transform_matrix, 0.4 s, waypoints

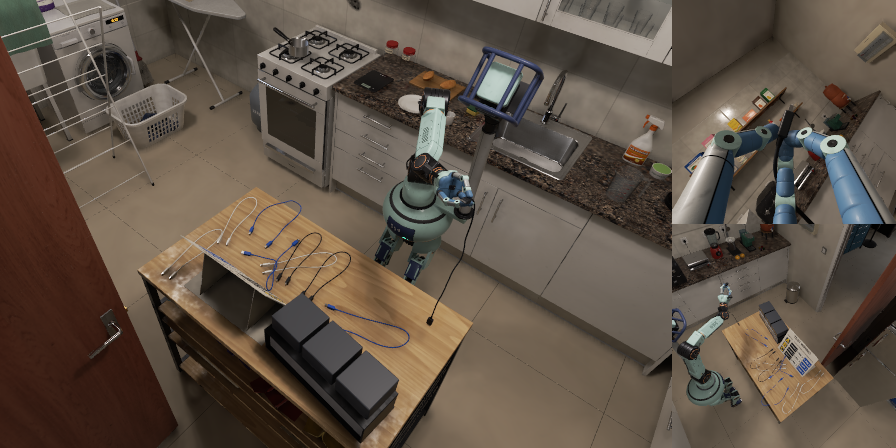R 499 364 697, 56 77 32, 33 15 -93, 4, tips 0 -14 146, 4 7 143, -5 6 144. Base. Camera 1502 632 1574, -57 -40 -72, -62 78 6
matrix: 0.764 0.326 0.557 0.499 -0.623 0.147 0.769 0.364 0.169 -0.934 0.315 0.697; gripper: 0.004; thumb: 0.000 -0.014 0.146; index: 0.004 0.007 0.143; middle: -0.005 0.006 0.144
base: 0.000 0.000 0.000

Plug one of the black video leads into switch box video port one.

matrix: 0.760 0.323 0.564 0.499 -0.629 0.145 0.764 0.364 0.165 -0.935 0.313 0.697; gripper: 0.000; thumb: 0.000 0.001 0.137; index: -0.008 -0.005 0.134; middle: 0.009 -0.005 0.133
